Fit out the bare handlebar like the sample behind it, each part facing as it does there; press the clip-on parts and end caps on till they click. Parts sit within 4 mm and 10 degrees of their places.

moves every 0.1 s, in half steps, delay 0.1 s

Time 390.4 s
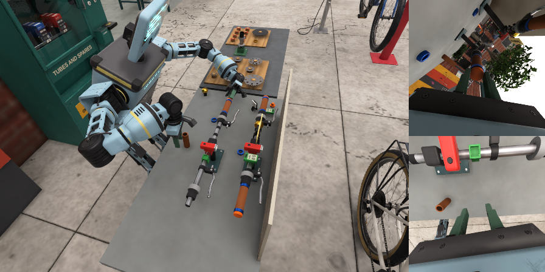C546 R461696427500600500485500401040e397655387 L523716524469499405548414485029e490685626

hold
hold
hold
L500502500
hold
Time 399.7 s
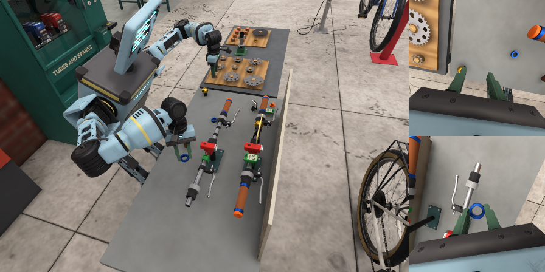C546 R470686396506597475403500478033e402646369 L504696565500600500470500405046e459651628

R497508482511498493500
R496518462527496486500
R490530444546492479500
R488536436556490474500
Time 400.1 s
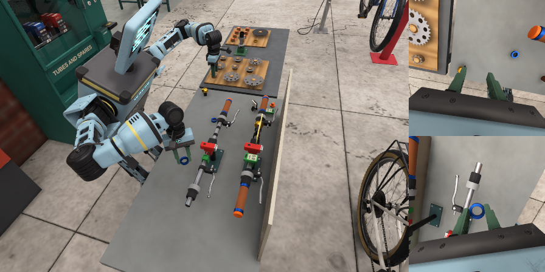C546 R470687392511598484403507477033e396649366 L505696566500600500470500405046e459651628

R486536432560490472500
R484534431563492471500
R481532429563492471500
R478532425562490473500
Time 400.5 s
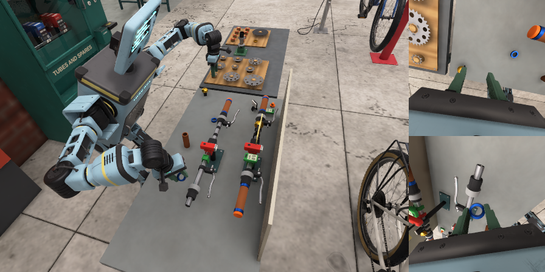C546 R466695378530591528409537480033e374662360 L504696565500600500470500405046e459651627

R481532429559490473500
R487534435559492473500
R498538451558492475500
R509540468557492477500e564536503
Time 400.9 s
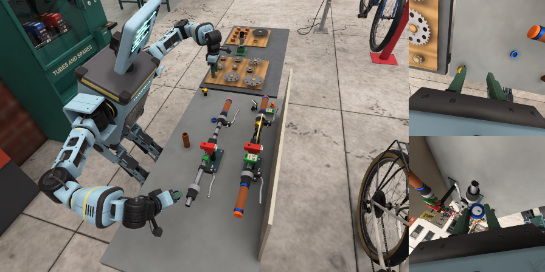C546 R462702362544561566420560497033e369669360 L504696565500600500470500405046e459651627

R513536482552492478500
R514528490543494480500
R509518494527496486500
R505508496514498492500
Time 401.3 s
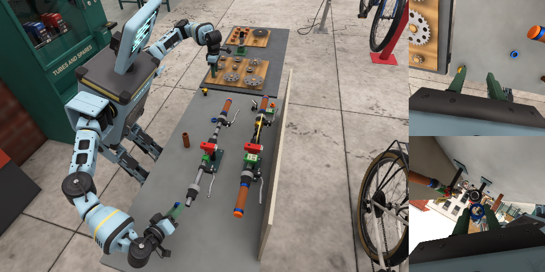C546 R464710357547525585431570518033e383678361 L504696565500600500470500405046e459651627

R501502498
R500502500
hold
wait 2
R510508504
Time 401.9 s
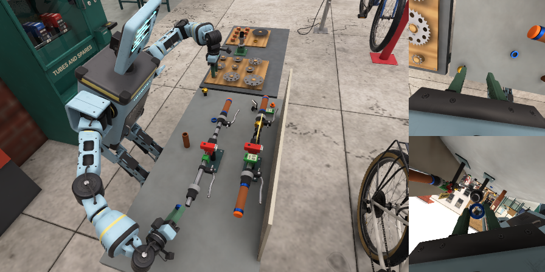C546 R464711357547518586433571522033e387681362 L504696565500600500470500405046e459651627

R520518506
R526522507500502500500
R525520506
R515512510
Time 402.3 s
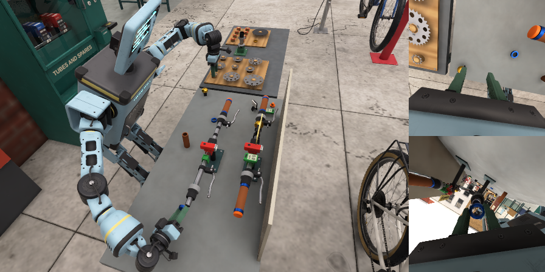C546 R468714358547518586433571522033e391683363 L504696565500600500470500405046e459651627

R509504513
R503500511
R503500511
R503500511
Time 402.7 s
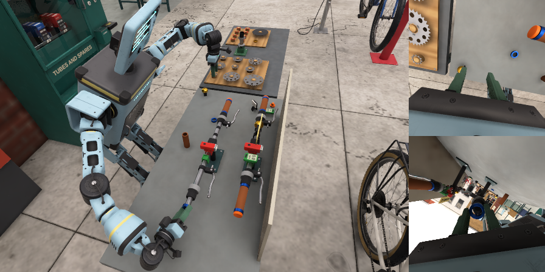C546 R470716360548518586433571522033e391683364 L504696565500600500470500405046e459651627

R504500512
hold
R501498503
hold
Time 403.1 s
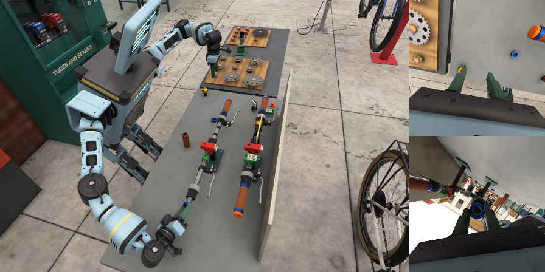C546 R471716362548518586433571522033e390683363 L504696565500600500470500405046e459651627

hold
R507498523
R514498546
R514498546
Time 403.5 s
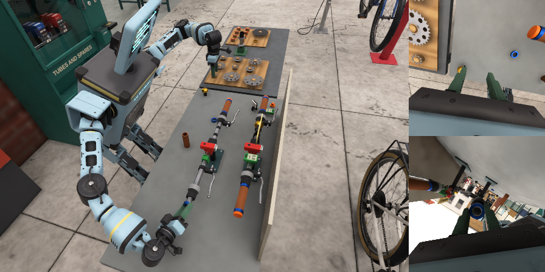C546 R472716363548518586433571522033e389683363 L504696565500600500470500405046e459651627

R508498529
R503498514
R501498506501500498500
hold
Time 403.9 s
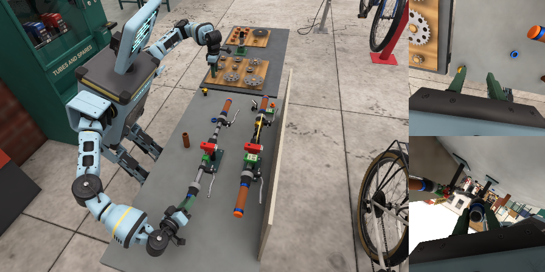C546 R474716370548518586433571522033e386682362 L504696565500600500470500405046e459651627

hold
hold
R499498502500500500516
hold
hold
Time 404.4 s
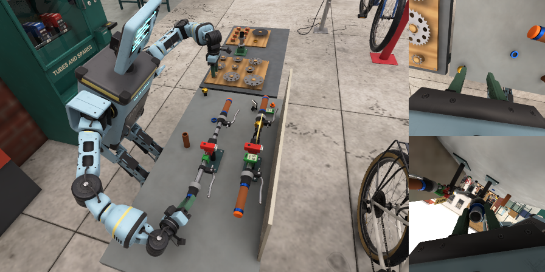C546 R474716370548518586434571522038e385682362 L504696565500600500470500405046e459651627

hold
hold
hold
hold
R490488505
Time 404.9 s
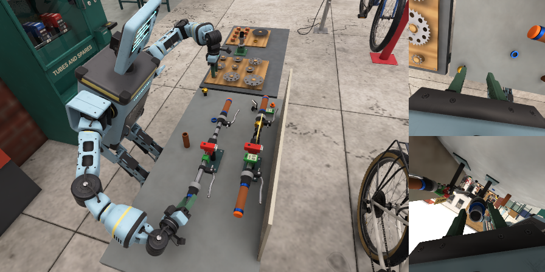C546 R474716370548518586434571522049e385682362 L504696565500600500470500405046e459651627

R477476514498500496500
R465464525485496486500
R460462541469488474500
R462470561457482463500
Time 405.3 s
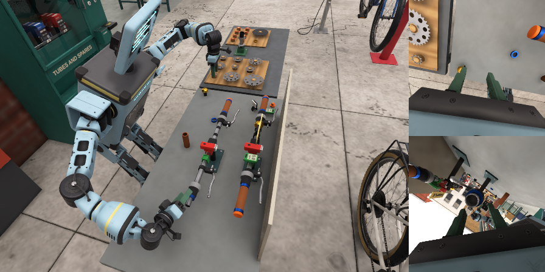C546 R468710374548521585438577515049e378679361 L504696565500600500470500405046e459651627

R470482578451476458500
R479490591449472456500
R486498598451468458507
R490504602453464459500
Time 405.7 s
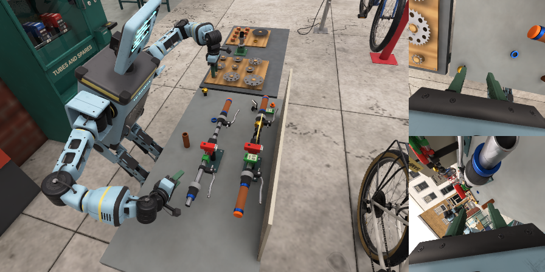C546 R463707392541539583466590475049e366673360 L504696565500600500470500405046e459651627

R492504603454462460500e513488499
R492506606456460461500
R495508606459458460500
R497510607461456461500
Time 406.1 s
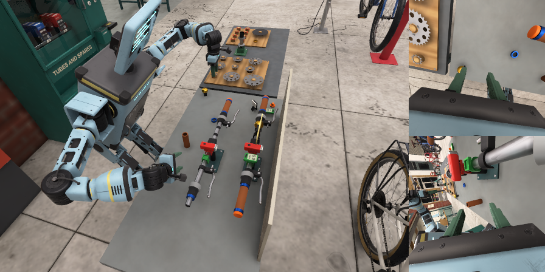C546 R462708414532555577505580440056e368671360 L504696565500600500470500405046e459651627

R498508605461456461500
R498508605461454461500
R497508602462452462500e579492509
R498510600464450463500
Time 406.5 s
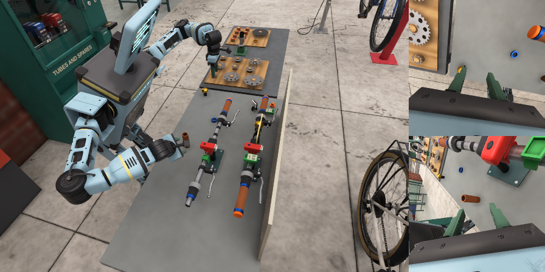C546 R462710438525569568548552429056e380672360 L504696565500600500470500405046e459651627

R498510598464450463500
R498516593465448466500
R499520584467446470500
R499526566472452477500e586490540
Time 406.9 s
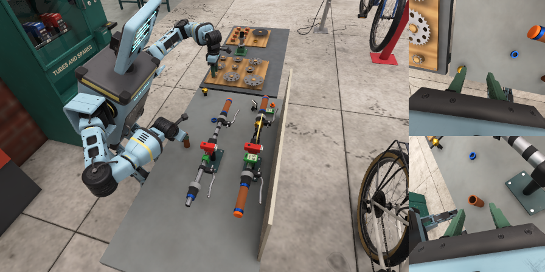C546 R461713458520580556582518446056e401670365 L504696565500600500470500405046e459651627

R500528545477460483500e563492532
R500526523486472489500e537498523
R500520512493484493500
R500512504497492498500
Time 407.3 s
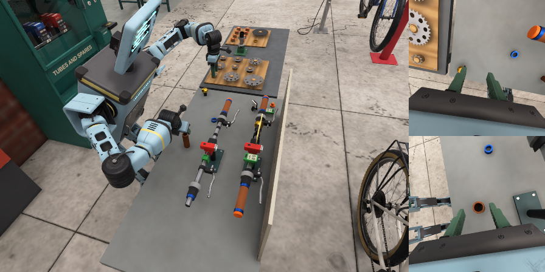C546 R462719467515586548595501468056e415669373 L504696565500600500470500405046e459651627

R500504500
hold
hold
R505514503
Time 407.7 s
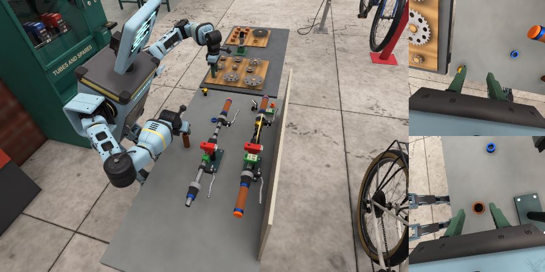C546 R462720467514587548596500470056e417669374 L504696565500600500470500405046e459651627

R507530507501502498500
R506538509
R504534509
R503526507
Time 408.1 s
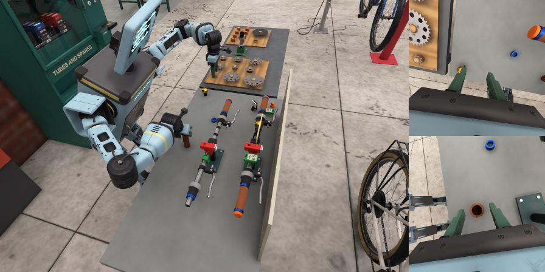C546 R463726469515586548595500470056e418672374 L504696565500600500470500405046e459651627

R502518504
R501510503
hold
hold
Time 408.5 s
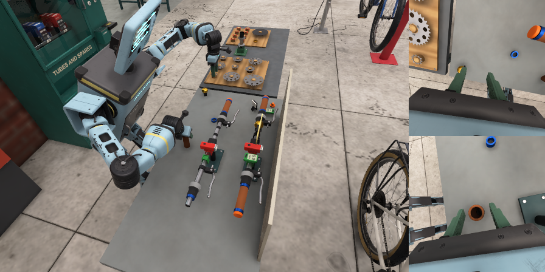C546 R463729470515586548595500470056e419675375 L504696565500600500470500405046e459651627

R500498500500500500460
R500500500500500500460
R501500498500500500460
R500500500500500500461
hold
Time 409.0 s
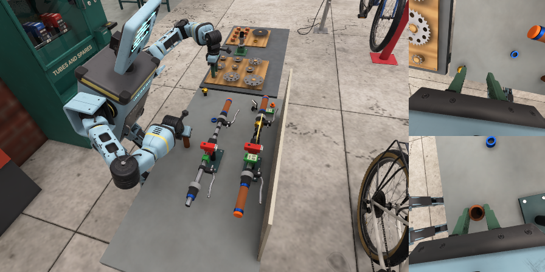C546 R463729470515586548595500470031e419675375 L504696565500600500470500405046e459651627

hold
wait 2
R499484494
R497466489
R495456473
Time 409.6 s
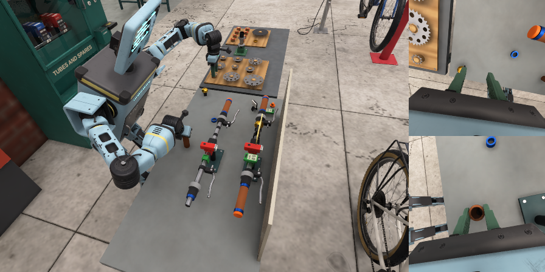C546 R463728469516586548595500470031e418674375 L504696565500600500470500405046e459651627

R494458454502502501500
R496466424508514503500e423484454
R495476402517528503500e389494444
R495488391526536504500e370508452
